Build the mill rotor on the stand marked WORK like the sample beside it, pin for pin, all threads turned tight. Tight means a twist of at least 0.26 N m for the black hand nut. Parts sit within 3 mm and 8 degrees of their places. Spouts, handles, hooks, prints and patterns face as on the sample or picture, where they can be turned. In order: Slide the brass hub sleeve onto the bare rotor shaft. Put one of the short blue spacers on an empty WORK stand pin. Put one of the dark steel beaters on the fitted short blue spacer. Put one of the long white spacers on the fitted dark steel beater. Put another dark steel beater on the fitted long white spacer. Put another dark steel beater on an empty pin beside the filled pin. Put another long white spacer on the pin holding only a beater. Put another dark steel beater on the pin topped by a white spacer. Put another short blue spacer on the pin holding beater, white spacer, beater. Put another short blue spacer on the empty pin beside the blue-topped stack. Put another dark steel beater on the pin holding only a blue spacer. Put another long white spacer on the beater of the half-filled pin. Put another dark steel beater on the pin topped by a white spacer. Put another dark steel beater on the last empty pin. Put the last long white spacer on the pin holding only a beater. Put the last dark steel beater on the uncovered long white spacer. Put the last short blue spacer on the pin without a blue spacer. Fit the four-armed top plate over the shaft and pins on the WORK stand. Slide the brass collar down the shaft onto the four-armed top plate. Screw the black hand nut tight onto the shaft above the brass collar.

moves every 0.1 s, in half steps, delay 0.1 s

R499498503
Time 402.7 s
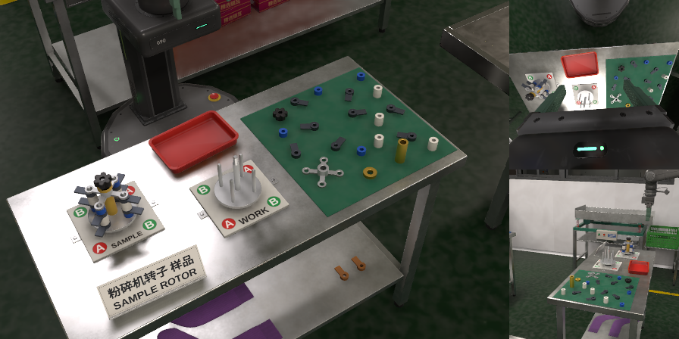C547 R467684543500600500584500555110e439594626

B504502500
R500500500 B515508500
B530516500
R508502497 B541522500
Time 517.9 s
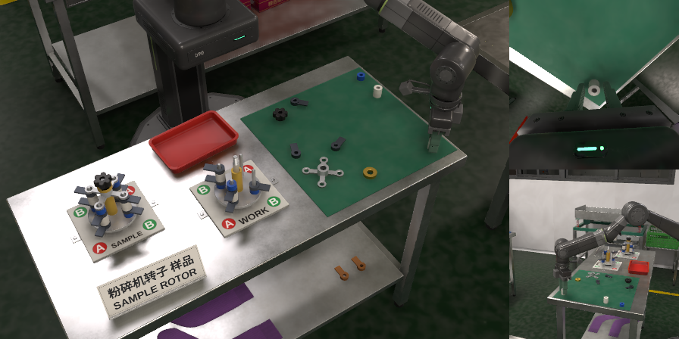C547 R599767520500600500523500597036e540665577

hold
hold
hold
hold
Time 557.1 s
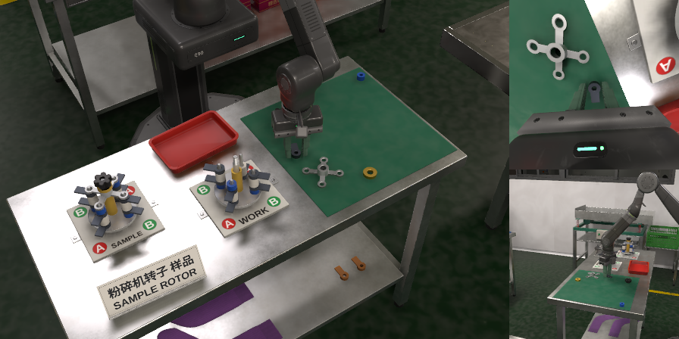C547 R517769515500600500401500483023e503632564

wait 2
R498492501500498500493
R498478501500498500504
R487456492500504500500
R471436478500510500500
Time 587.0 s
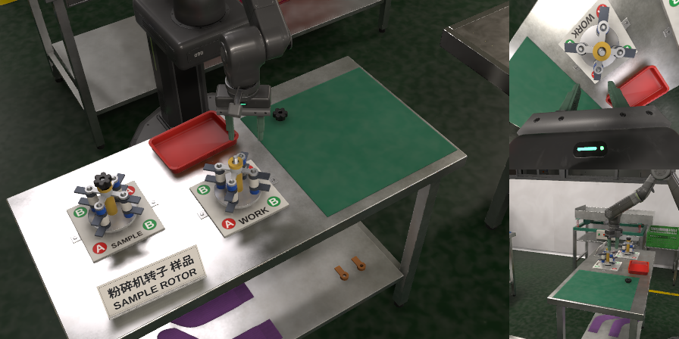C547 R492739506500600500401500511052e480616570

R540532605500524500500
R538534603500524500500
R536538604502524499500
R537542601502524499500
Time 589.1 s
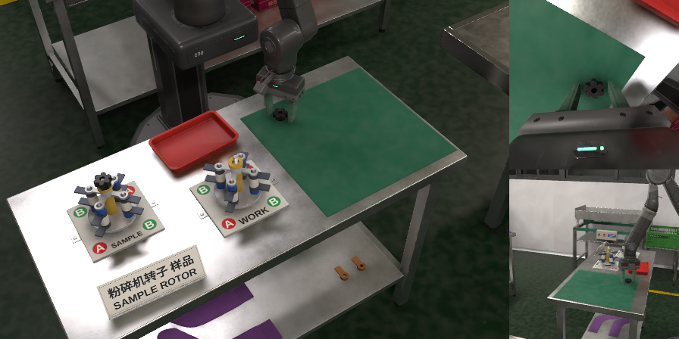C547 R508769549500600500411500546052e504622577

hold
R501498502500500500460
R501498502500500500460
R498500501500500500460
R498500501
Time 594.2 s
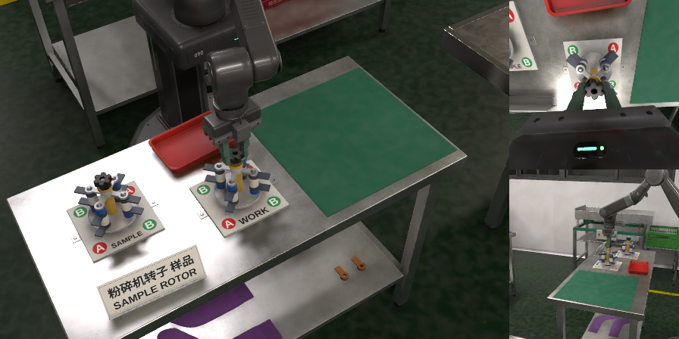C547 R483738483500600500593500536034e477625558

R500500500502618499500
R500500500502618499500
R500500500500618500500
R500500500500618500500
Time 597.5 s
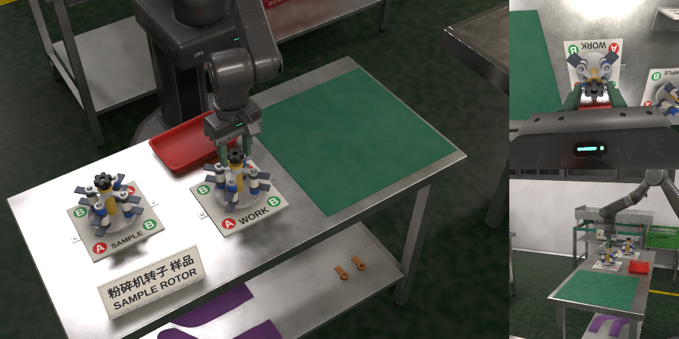C547 R483738483500600500438500421048e477625558

R501500502499388498500
R501498502499388498500
R499498503500388500500
R499498503500386500500
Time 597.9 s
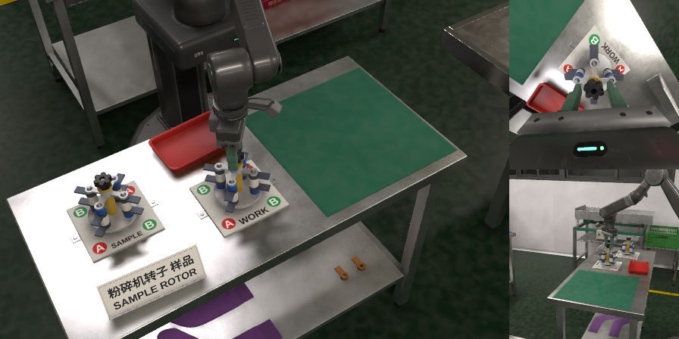C547 R483738483500600500509500400048e477625558

R501498502500386500500
R501498502500386500500
R501498502500386500500
R501498502500388500500
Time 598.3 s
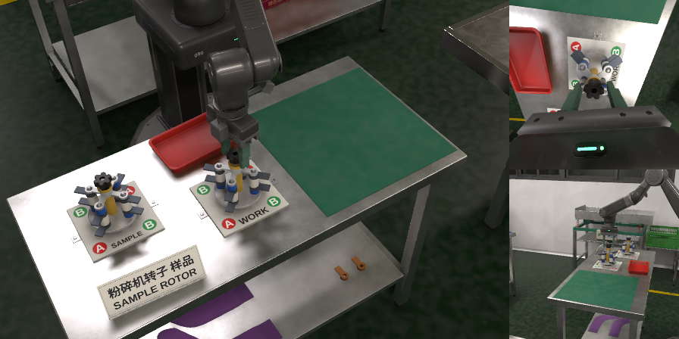C547 R483738483500600500582500443048e477625558

R501498502500388500500
R501498502500386500500
R499498503500386500500
R499498503499388498500
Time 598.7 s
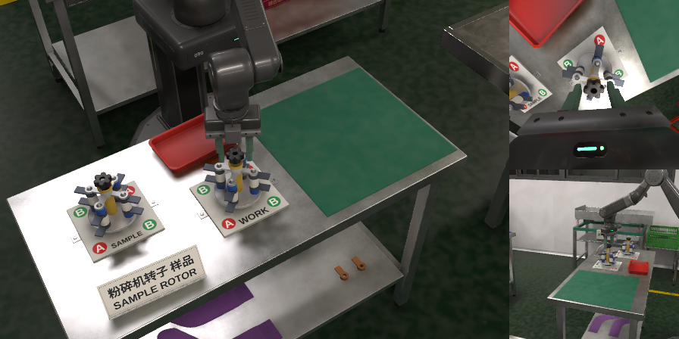C547 R483738483500600500596500527048e477625558

R501498502499388498500
R501500502500386500500
R501500502500386500500
R501498502500388500500
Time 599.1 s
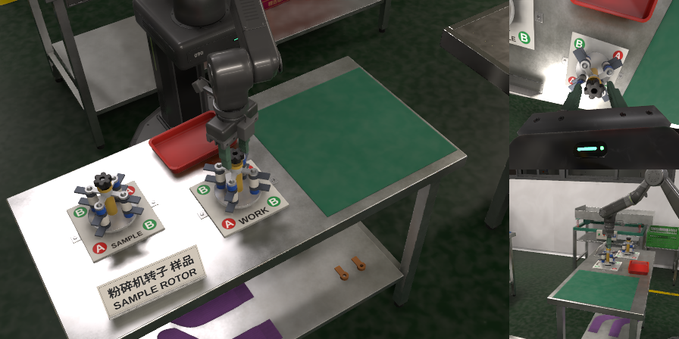C547 R483738483500600500542500591048e477625558

R499498503500388500500
R499498503500386500500
R501498502499386498500
R501498502499386498500
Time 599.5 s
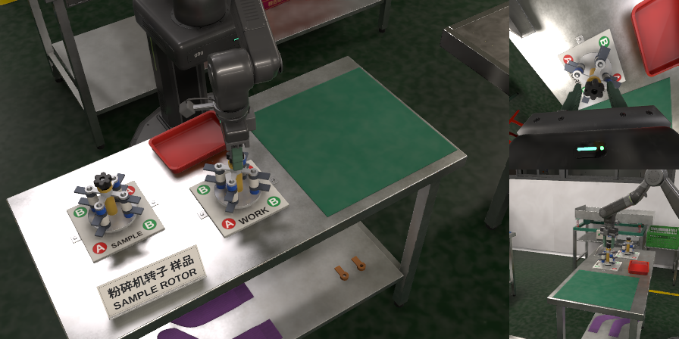C547 R483738483500600501448500585048e477625558

R498498501497388499500
R499498503498418501500
R501498502500464500500
hold
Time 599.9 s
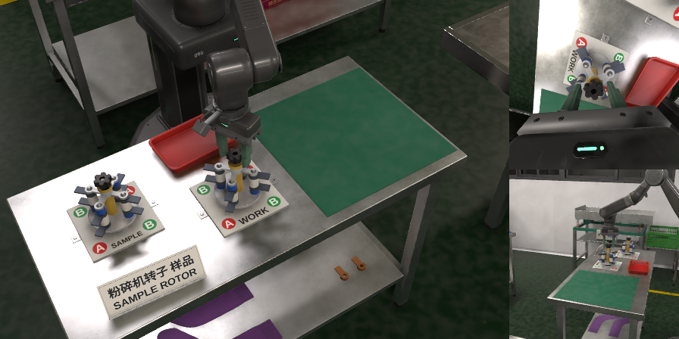C547 R483738483500600500414500551048e477625558

R501498502500500500500
hold
hold
R499498503500500500460
R499498503500500500460
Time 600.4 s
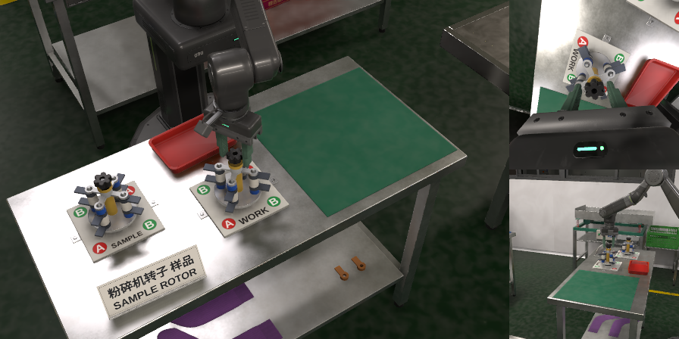C547 R483738483500600500414500551047e477625558

R501498502500500500460
R501500502500500500463
hold
hold
R501500502500512500500
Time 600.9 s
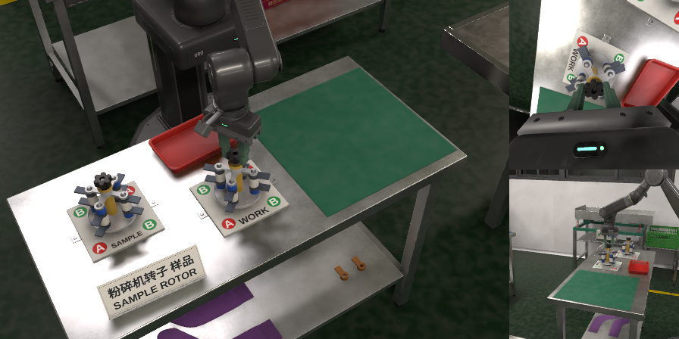C547 R483738483500600500414500551034e477625558

R501500502500554500500
R501500502498594501500
R501500502498610501500
R501500502500612500500
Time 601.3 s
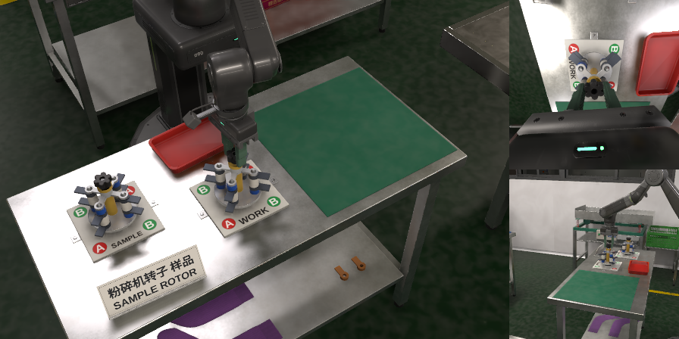C547 R483738483500600500458500591034e477625558

R501500502501614502500
R501500502501614502500
R501500502501614502500
R501500502501612502500
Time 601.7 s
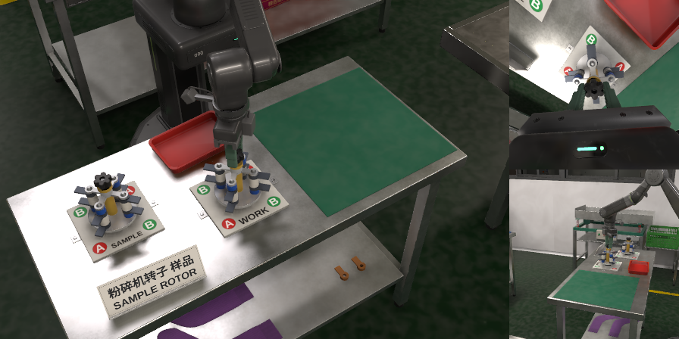C547 R483738483500600500543500590034e477625558

R500500500501612502500
R500500500501614502500
R500500500503614501500
R500500500503614501500
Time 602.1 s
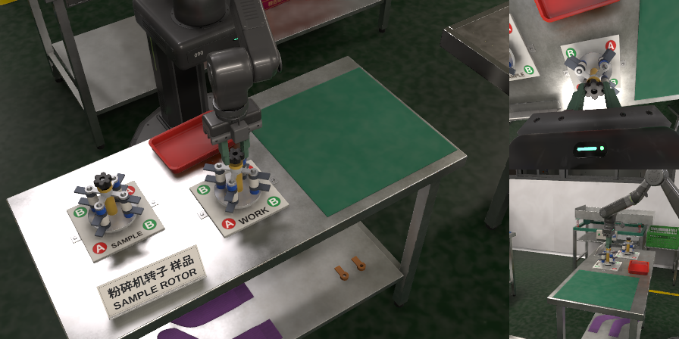C547 R483738483500600500597500526034e477625558

R500500500501614502500
R500500500500612500500
R500500500500612500500
R500500500501614502500
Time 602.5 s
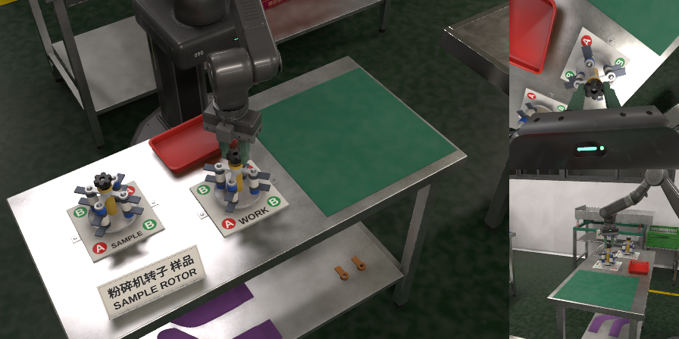C547 R483738483500600500582500443034e477625558

R500500500500614500500
R500500500500614500500
R500500500502614499500
R500500500502612499500
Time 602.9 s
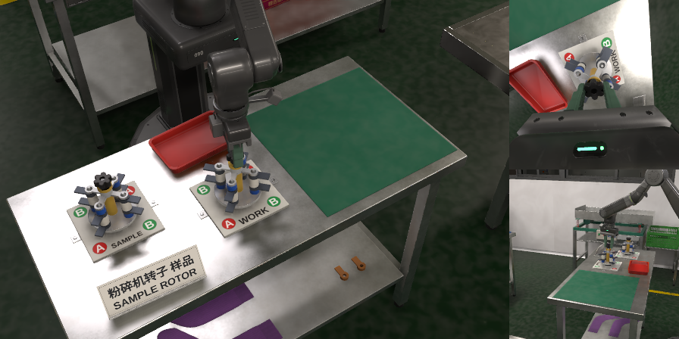C547 R483738483500600500508500400034e477625558

R500500500500612500500
R500500500500614500500
R501500502502614499500
R499500503502602499500
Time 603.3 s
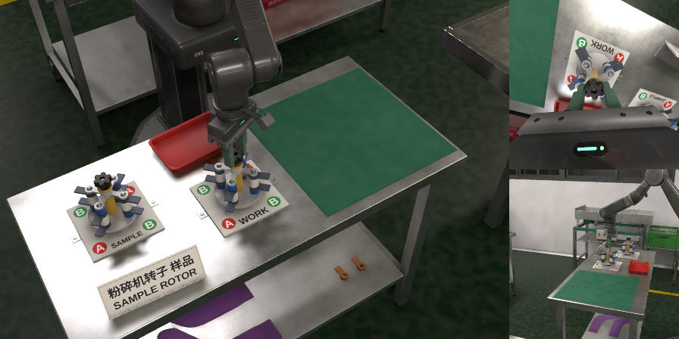C547 R483738483500600499423500437034e477625558

R499500503502560499500
R501500502500520500500
hold
hold
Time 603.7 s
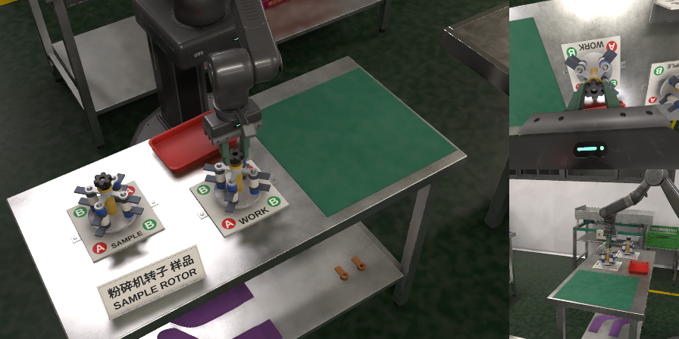C547 R483738483500600500413500451034e477625558

R501500502500500500514
hold
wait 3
R499498503
R499496503500488500500
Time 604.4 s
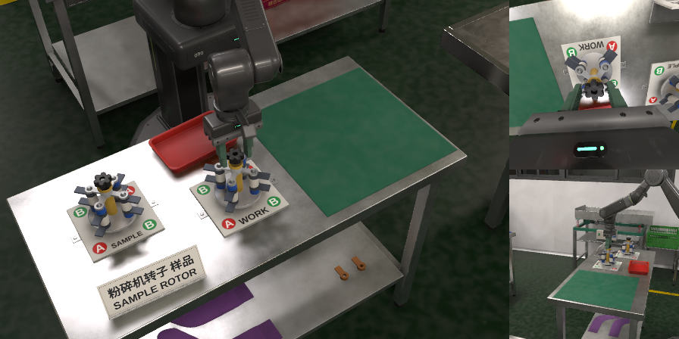C547 R483738483500600500413500451048e477625558

R499496503500446500500
R501498502500406500500
R501498502500390500500
R501498502500386500500
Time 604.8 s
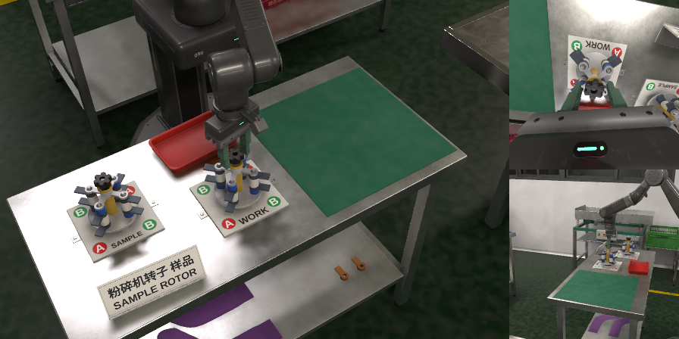C547 R483738483500600500456500410048e477625558

R501498502499386498500
R501498502499388498500
R499498503500388500500
R499500503500386500500
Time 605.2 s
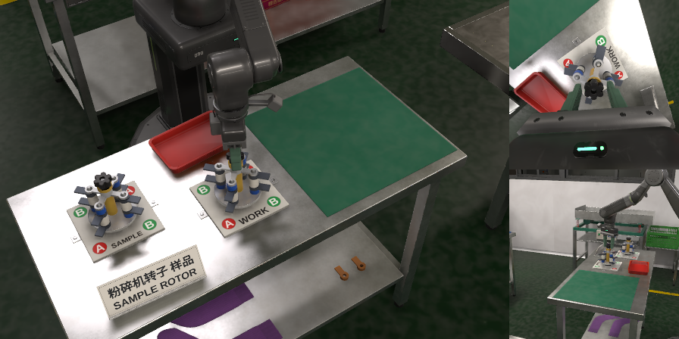C547 R483738483500600500530500405048e477625558

R501500502500386500500
R500498500500388500500
R501498502500388500500
R499498503500386500500
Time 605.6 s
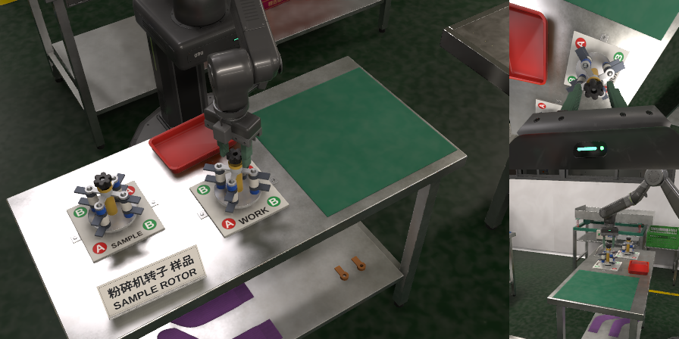C547 R483738483500600500592500462048e477625558

R499498503500386500500
R501498502500386500500
R501498502499386498500
R501498502499388498500
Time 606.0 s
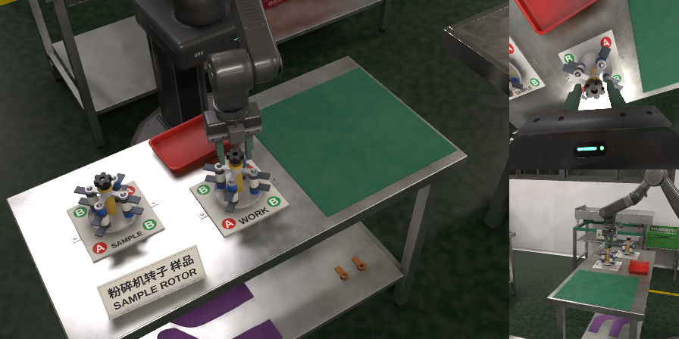C547 R483738483500600500588500547048e477625558

R499498503500388500500
R501498502500386500500
R501498502500386500500
R499498503498388501500
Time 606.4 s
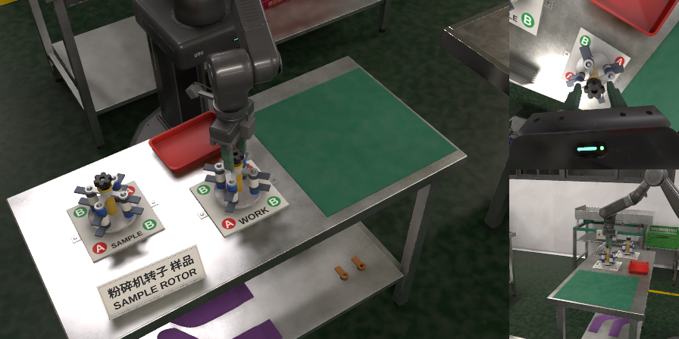C547 R483738483500600501521499598048e477626558

R499500503499388498500
R501498502499386498500
R501498502500386500500
R501498502500398500500
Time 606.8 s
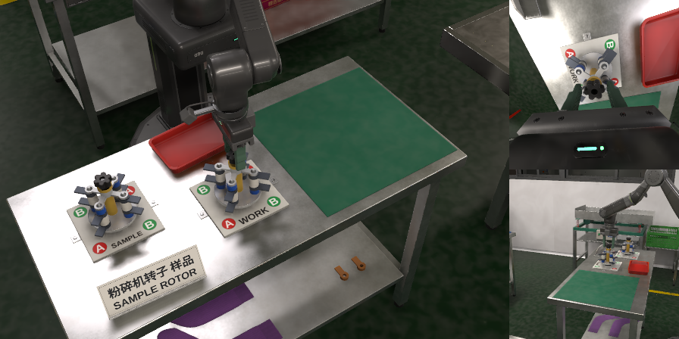C547 R483738483500600500439500579048e477625558

R501500502500440500500
hold
hold
R499498503497500499460
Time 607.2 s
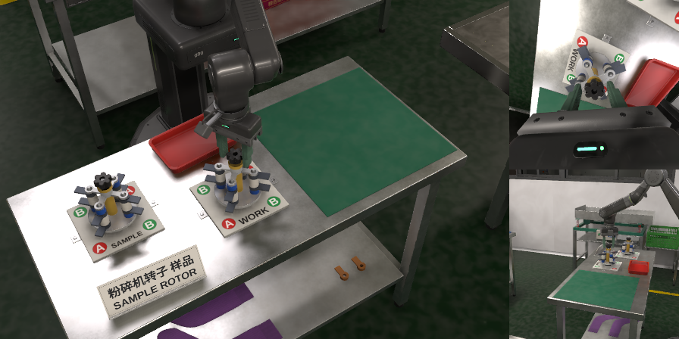C547 R483738483500600501414499551048e477626557

R499498503499500498460
R501496502500500500460
hold
R501498502500500500466
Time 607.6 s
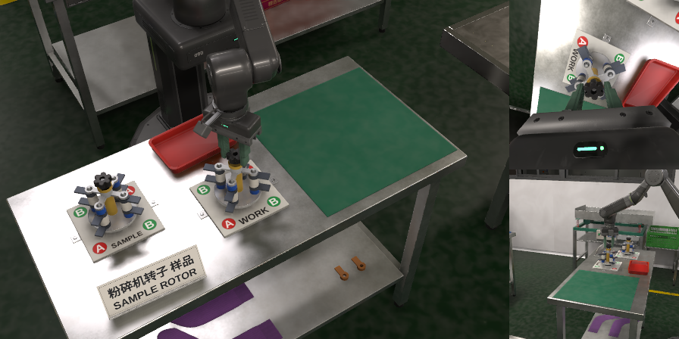C547 R483738483500600500414500551034e477625558

hold
hold
R501498502500530500500
R501498502500578500500
R501498502501606502500
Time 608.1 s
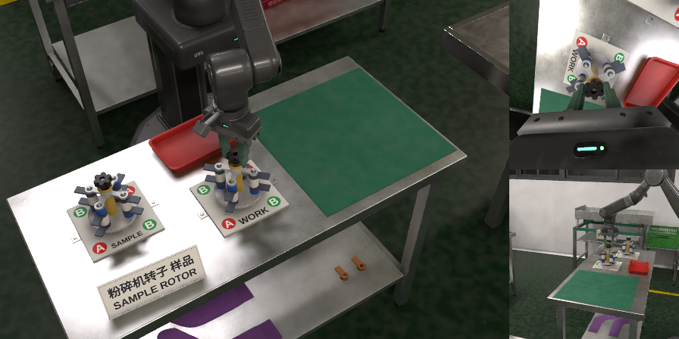C547 R483738483500600500424500565034e477625558

R501498502501612502500
R501498502501612502500
R501498502501612502500
R501498502501614502500
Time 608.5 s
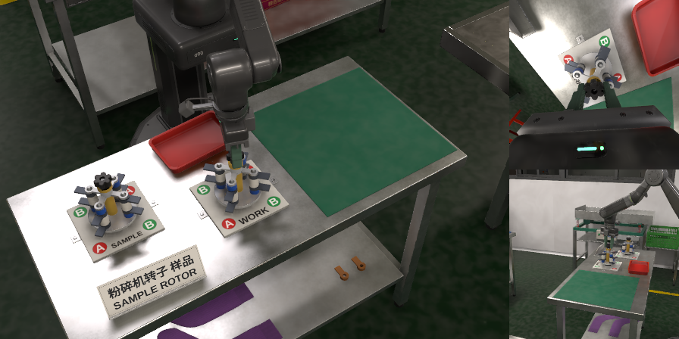C547 R483738483500600500500500600034e477625558

R501498502501614502500
R501498502503614501500
R500498500502614499500
R500498500502612499500
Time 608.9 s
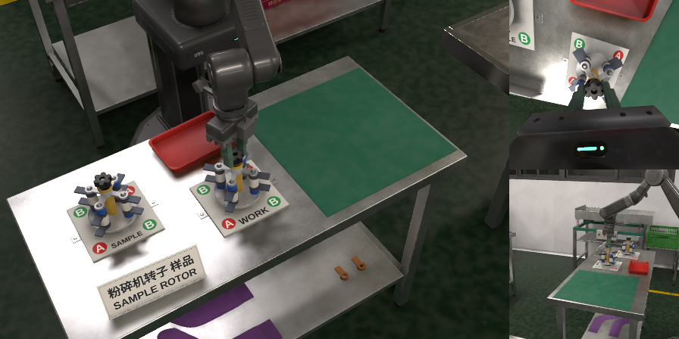C547 R483738483500600499577500564034e477625558

R500498500502612499500
R500498500502614499500
R500498500502614499500
R500498500502614499500
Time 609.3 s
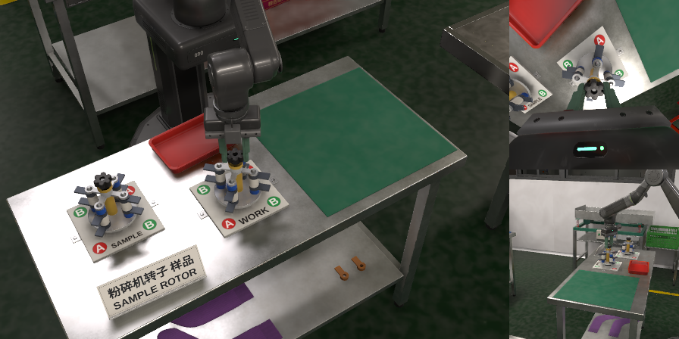C547 R483738483500600500598500482034e477625558

R500498500502614499500
R500498500500614500500
R500498500500614500500
R500498500500612500500
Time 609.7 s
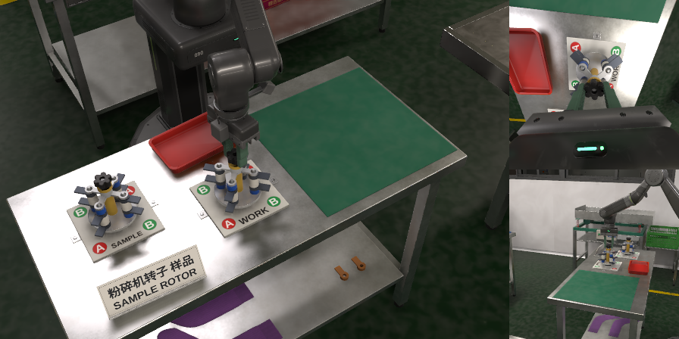C547 R483738483500600500550500413034e477625558

R500498500500612500500
R498498501500614500500
R498498501500614500500
R498498501500614500500
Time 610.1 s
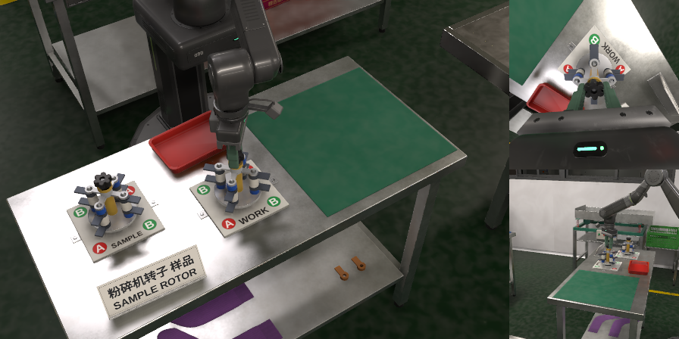C547 R483739483500600500465500406034e477625558

R499498503500612500500
R501498502500582500500
R501498502500536500500
hold
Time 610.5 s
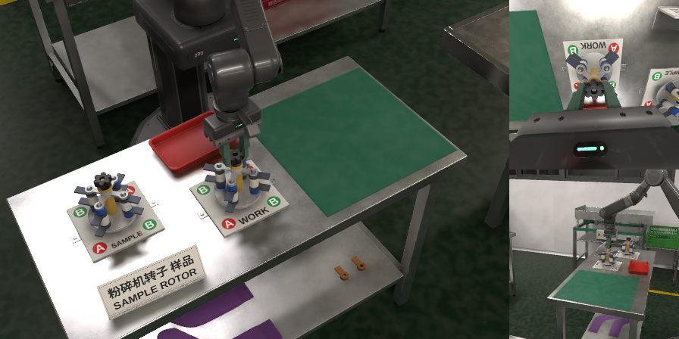C547 R483739483500600500414500450034e477625558

hold
R499498503500500500514
hold
hold
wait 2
